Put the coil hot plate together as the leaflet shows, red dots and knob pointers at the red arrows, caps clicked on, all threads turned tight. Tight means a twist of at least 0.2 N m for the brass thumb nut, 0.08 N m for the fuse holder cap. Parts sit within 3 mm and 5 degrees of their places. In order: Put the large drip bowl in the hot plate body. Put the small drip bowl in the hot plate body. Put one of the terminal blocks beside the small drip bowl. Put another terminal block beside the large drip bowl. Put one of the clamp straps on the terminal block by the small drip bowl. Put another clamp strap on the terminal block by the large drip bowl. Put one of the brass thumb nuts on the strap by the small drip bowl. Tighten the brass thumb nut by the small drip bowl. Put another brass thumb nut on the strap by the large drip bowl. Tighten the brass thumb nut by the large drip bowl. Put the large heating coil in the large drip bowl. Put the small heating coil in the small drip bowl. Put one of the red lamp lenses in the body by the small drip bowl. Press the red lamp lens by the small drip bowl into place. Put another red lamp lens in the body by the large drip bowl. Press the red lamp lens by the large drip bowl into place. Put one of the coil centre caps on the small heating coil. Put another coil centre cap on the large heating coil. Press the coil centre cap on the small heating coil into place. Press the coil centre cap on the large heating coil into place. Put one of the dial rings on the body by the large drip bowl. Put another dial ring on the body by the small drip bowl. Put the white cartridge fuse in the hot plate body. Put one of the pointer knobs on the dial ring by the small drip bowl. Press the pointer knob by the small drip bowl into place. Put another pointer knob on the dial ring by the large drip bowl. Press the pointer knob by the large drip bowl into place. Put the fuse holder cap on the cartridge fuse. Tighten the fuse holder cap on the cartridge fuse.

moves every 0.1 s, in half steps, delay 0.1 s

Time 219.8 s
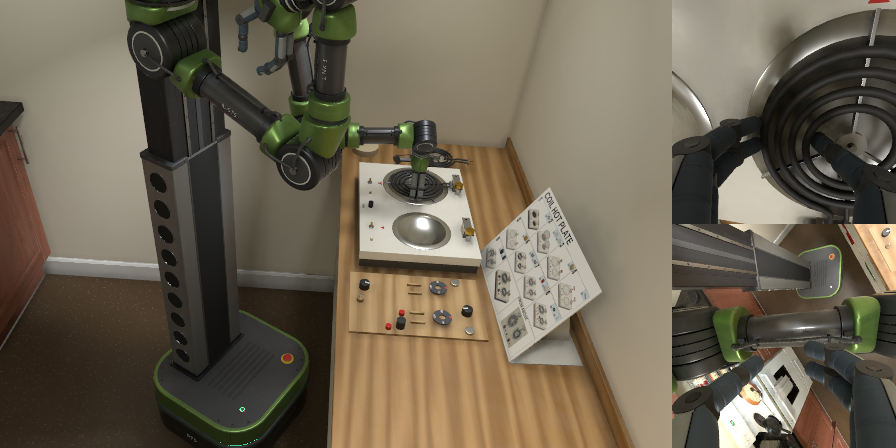C538 R469613520460588524575547453040t500471645i512528646m488528646e496657503 L583776648501599486513514598049t500535645i512469647m488471647e494714641

Lt500499500i500497500m500495500
L496496498t500499500
L496494498
L498488498
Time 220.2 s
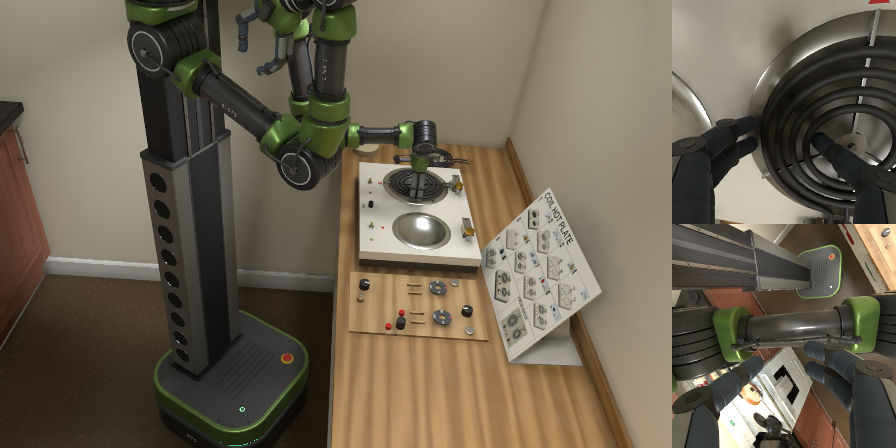C538 R469613519460588524575547453040t500471645i512528646m488528646e496657503 L583775648501599486513514598054t500536645i512465647m488466647e493714641

L498484500
L502472510t500500501
L506456526
L521452564498504500500
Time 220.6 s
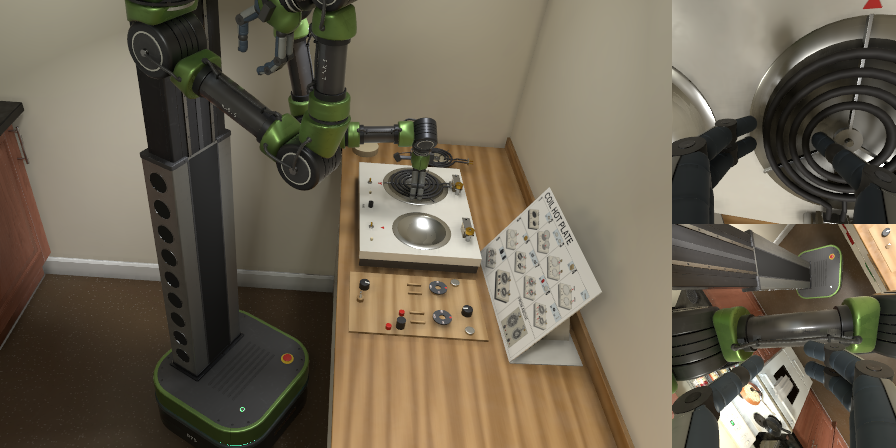C538 R469613520460588524575547453040t500471645i512528646m488528646e496657503 L583773649501599486513514598055t500537646i512465647m488465647e493714641

L535462610498510502500
L547478650496522502500
L556490672496532504500
L558496681496544504500
